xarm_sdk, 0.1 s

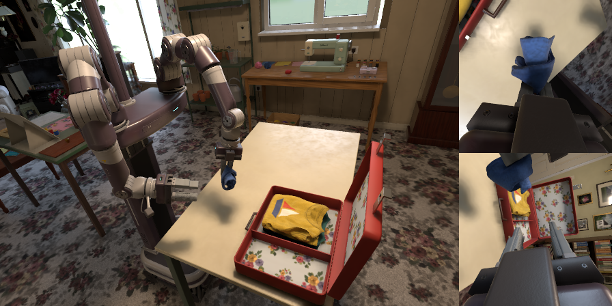R 409 -229 221, 85 47 -25, 28 0 96, 50. L 436 -61 178, -16 -19 -97, -81 -53 24, 13. Base. Camera 854 -727 770, -42 73 -54, 89 44 -11
right.set_servo_cartesian([409.2, -228.7, 220.6, 104.5, -7.4, 117.4])
right.set_gripper_position(456)
left.set_servo_cartesian([436.3, -60.5, 177.8, 166.1, -3.7, -55.7])
left.set_gripper_position(117)
base.move(0.0, 0.0, 0.0)

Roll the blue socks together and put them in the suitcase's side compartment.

right.set_servo_cartesian([409.7, -248.5, 226.7, 106.1, -15.4, 111.8])
left.set_servo_cartesian([433.2, -82.7, 177.6, 165.5, -3.7, -49.2])
left.set_gripper_position(97)
